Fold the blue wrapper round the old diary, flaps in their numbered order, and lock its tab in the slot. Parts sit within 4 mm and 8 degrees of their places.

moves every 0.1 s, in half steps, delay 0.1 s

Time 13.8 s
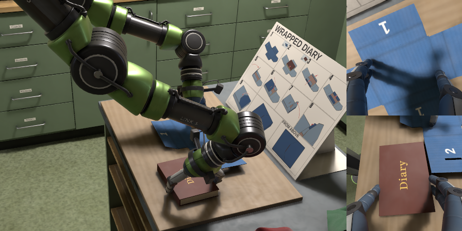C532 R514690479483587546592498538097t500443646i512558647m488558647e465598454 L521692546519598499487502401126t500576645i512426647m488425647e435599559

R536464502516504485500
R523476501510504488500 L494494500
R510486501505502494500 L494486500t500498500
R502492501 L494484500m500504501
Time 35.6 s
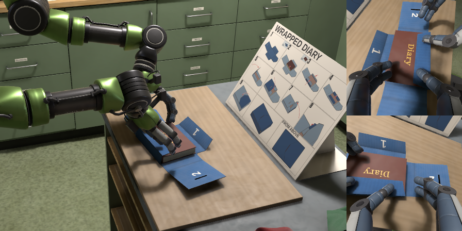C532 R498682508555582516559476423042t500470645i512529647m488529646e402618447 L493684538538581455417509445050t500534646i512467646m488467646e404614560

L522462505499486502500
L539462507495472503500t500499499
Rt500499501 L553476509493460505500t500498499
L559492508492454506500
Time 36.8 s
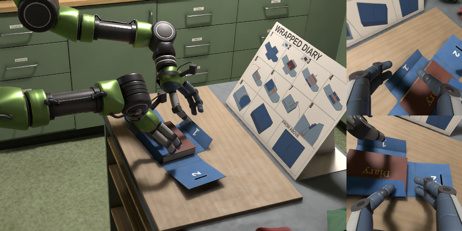C532 R498683508554582517559477423041t500471645i512529647m488529646e402618447 L517680542553581475465494406050t500534645i512467646m488467646e411612561

L520548504
L509542502
Rt500497501 L502526501
Rt500496501 L497512500500498500500
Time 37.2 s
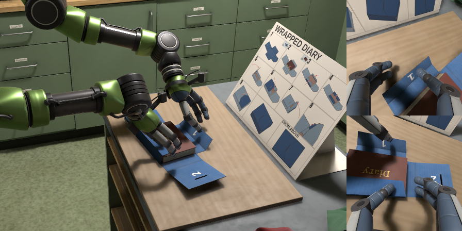C532 R498683508554582517559477423041t500471645i512529647m488529646e402618447 L522687543555581480478491403050t500534645i512467646m488467646e416610561

hold
hold
hold
L493500496
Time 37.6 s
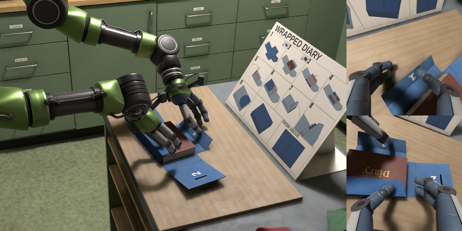C532 R498683508554582517559477423041t500470646i512529647m488529646e402618447 L522689543555581481479491403050t500534645i512467646m488467646e416610561

L488502492
L484502491502502501500
Rt500496501 L482500490
L481492491500506500500
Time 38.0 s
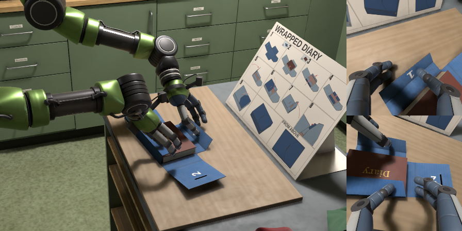C532 R498683508554582517559477423041t500470646i512529647m488529646e402618447 L520689542554582481478491403050t500534645i512467646m488467646e415610561

L478482489500512500500
L472472489500518500500
L464466487501524498500
Rt500495501 L455462488501532498500
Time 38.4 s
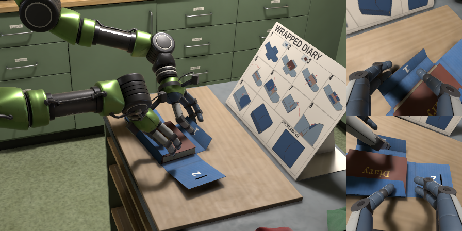C532 R498683508554582517559477423041t500470646i512529647m488529646e402618447 L516686540553582477471492405050t500534645i512467646m488467646e412612560

L447464488504538498500
L443468490505540497500
L437474491505542497500m500501500
L433484492507544495500
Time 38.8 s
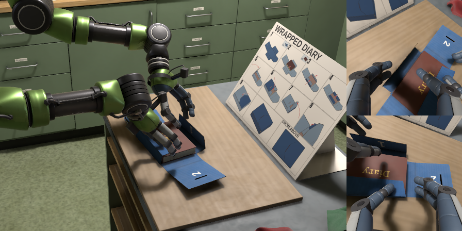C532 R498683508554582517559477423042t500470646i512529647m488529646e402618447 L507680538548582468452495413051t500534645i512467646m488466646e407613560

L433492495510546495500m500502500
L437504496511546494500
L448510500511544491500
L459520502511536491500
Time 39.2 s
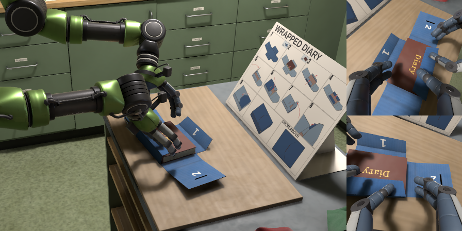C532 R498683508555582517559477423042t500470646i512529647m488529646e402618447 L496679537542582461430501428050t500534645i512467646m488467647e402615560

L470524504508528491500
R497500497 L479526503507520492500
R498492490 L487522502504514495500
R500476466501494498500t500495500 L493514502
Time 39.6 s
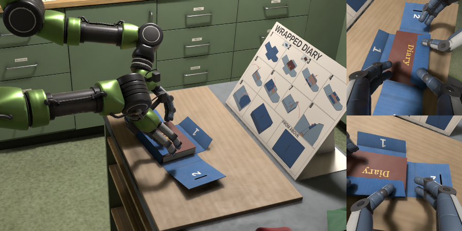C532 R498683508554582516559476423042t500469646i512529647m488529646e402618447 L491683538539582458420508441050t500534645i512467646m488467647e401615560

R505464439505488494500 L497506500
R516470405510476488500t500502499
R527488380514468483500t500504500
R533502367517462483500t500504500
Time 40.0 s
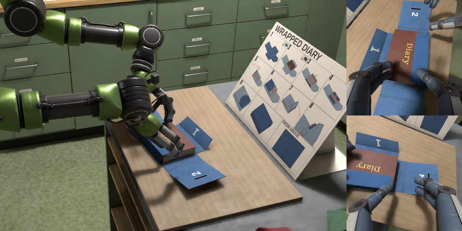C532 R500678497556579524565477427045t500467646i512529647m488529646e398618447 L491684538539581457419508443049t500534645i512467646m488467647e401615560

R537510365518460482500
R535524383516466485500
R531542406510476488500
R524552439505486494500
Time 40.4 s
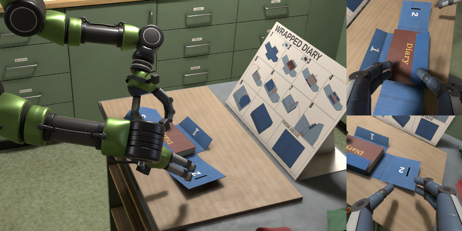C532 R506681476556570545577477440042t500470646i512529647m488529646e403618450 L491684538539582457419508443049t500534645i512467646m488467647e401615560

R516554466
R509540487 Lt500501501
R504526495
hold
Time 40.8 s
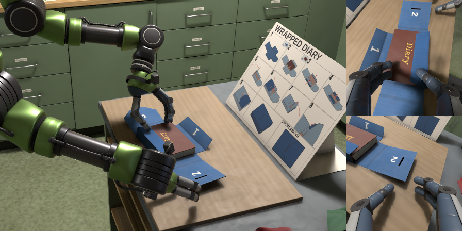C532 R509689470555568548579477443042t500470646i512529647m488529646e412618449 L491684538539582457419508443049t500534645i512467646m488467647e401615560

Lt500502500
hold
hold
R497470500
R495442506499502502500
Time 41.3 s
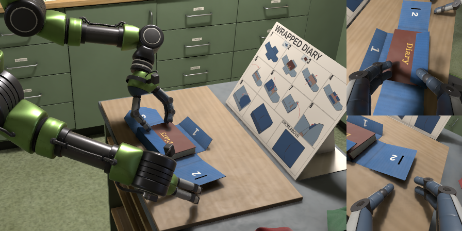C532 R509690470555568548579476443042t500470646i512529647m488529646e412618449 L491684538539582457419508443050t500534645i512467646m488467647e401615560

R488426532495508503500
R479432564492516506500 Lt500502501
R470454596489524509500
R465474615488530511500
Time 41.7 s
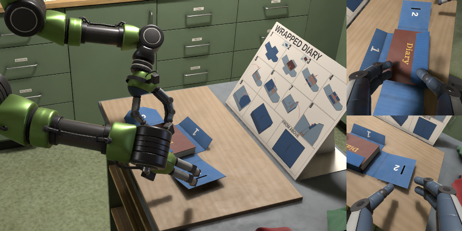C532 R507679476556572542576476440042t500470646i512529647m488529646e406618450 L491684538539582457419508443050t500534645i512467646m488467647e401615560

R462488623487532512500
R463496626488532514500
R465502620488530514500
R468508607490526512500
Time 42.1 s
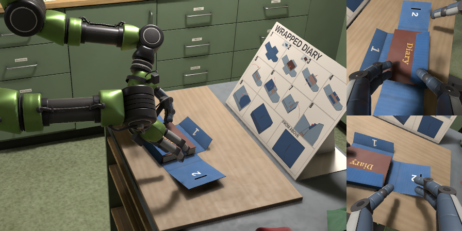C532 R502677496556579525566476428042t500470646i512529647m488529646e399618448 L491684538539581457419508443050t500534646i512467646m488467647e401615560

R476516574493518508500
R486524541496510505500
R494528513
R497528503 L497502500
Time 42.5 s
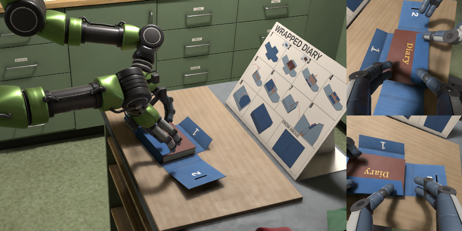C532 R498680507554582516559476423042t500470646i512529647m488529646e401618447 L491684538539581457419508443050t500534646i512467646m488467647e401615560

R497520500 L500488500t500502500
R497514500 L506472502501496498500
L524462505499484502500t500501500
R498506499 L542464507495472503500t500499500
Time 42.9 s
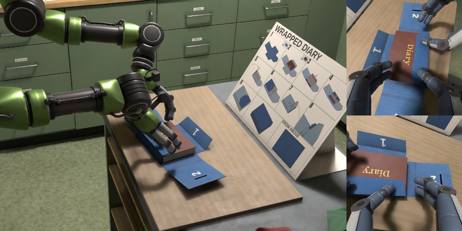C532 R498683508554582516559476423041t500471645i512529647m488529646e402618447 L492682538539582458419509442052t500536646i512467646m488467647e401615560

L557478510492460506500
L563492509490454505500
Rt500498500 L566502509490452505500
Rt500497501 L566504509490452505500
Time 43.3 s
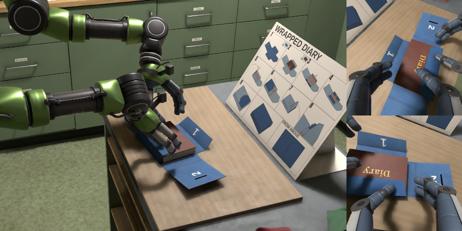C532 R498683508554582516559477423040t500471645i512529647m488529646e402618447 L501678540546581464434503425051t500535646i512467646m488467647e404614560

L566506509489452506500
Rt500497501 L566504509489452506500
L566506509490452505500
Rt500497501 L563512509490454505500
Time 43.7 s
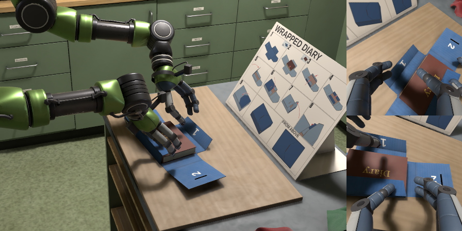C532 R498683508554582516559477423041t500471645i512529647m488529646e402618447 L513680541551581472458496409051t500535646i512467646m488467647e409613561

L547530506493464505500
Rt500496501 L530546505496476502500
L511548502499488502500
L504536501
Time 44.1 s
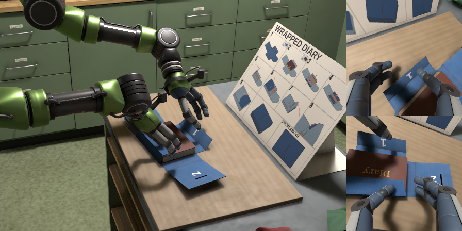C532 R498683508554582516559477423041t500471645i512529647m488529646e402618447 L521685543554582480477491403051t500535646i512467646m488467647e414611561

Rt500496501 L499520502
L497508500
hold
hold
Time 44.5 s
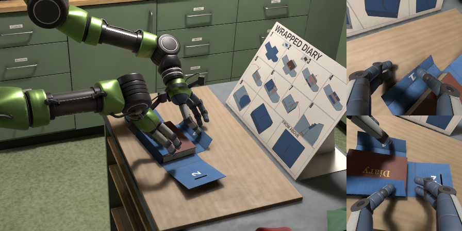C532 R498683508554582516559477423041t500471645i512529647m488529646e402618447 L521689543554582480478491403051t500535646i512467646m488467647e417609561

Rt500495501 L493500496
L488502492
L482502490501498498500
L481500489500500497500
L479492490498504499500
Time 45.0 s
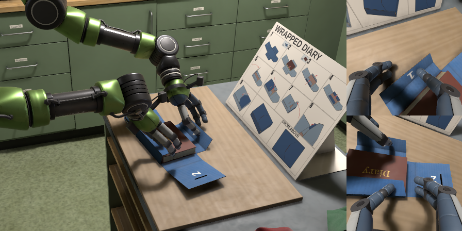C532 R498683508554582516559477423041t500470645i512529647m488529646e402618447 L520689542554582481478492403051t500535646i512467646m488467647e415610561

L478480492498510499500
L471472491500518500500
Rt500495501 L465466488501524498500
L462468489503528500500
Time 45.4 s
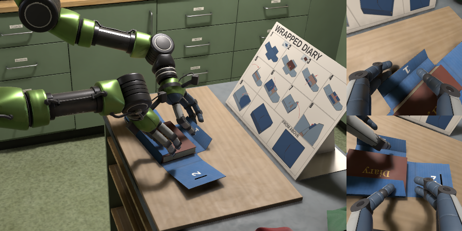C532 R498683508554582516559477423041t500470645i512529647m488529646e402618447 L516687540554581478474492404051t500535646i512467646m488467647e411612560

L462470491503528500500
L456472493504532498500
L446474493504536498500
L436480492505542497500
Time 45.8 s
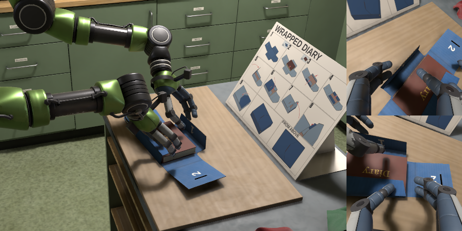C532 R498683508554582516559477423041t500470645i512529647m488529646e402618447 L510681539550581471458493409051t500535646i512467646m488466647e407613560

L433486492507544495500
Rt500494501 L434496494510546495500
L440504496509546492500
L450514499511542491500
